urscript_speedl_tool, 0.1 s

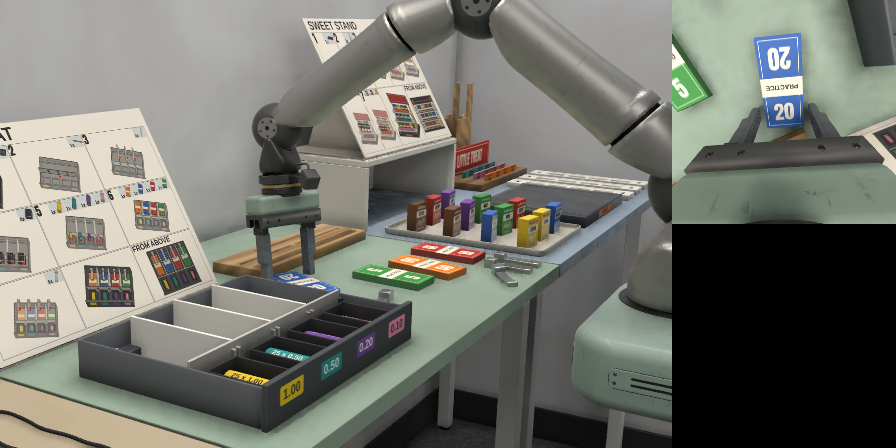R -66 393 1391, 9 99 -13, -79 0 -62, 68. Base. Camera 415, 0 22 97, 100 -2 0

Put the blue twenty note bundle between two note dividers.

speedl(in_tool([0.000, -0.001, 0.006, 0.00, 0.00, 0.00]), a=5)
rq_move(97)
set_base([0.000, 0.000, 0.00])
